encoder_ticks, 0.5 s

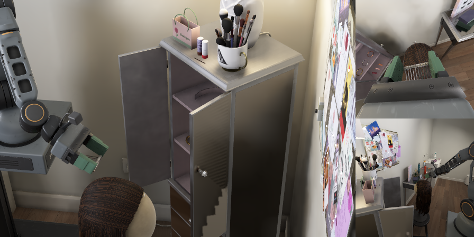R joints 55 7 123 89 38 64, 423 -317 172, 85 -14 -51, -17 -99 -1, 59. Torso joints 495. Camera 822 -1440 1127, -13 80 -58, 99 15 -2
2675,2127,3445,3061,2482,2778,59,495

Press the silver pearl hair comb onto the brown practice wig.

2672,2205,3389,3053,2522,2740,49,495
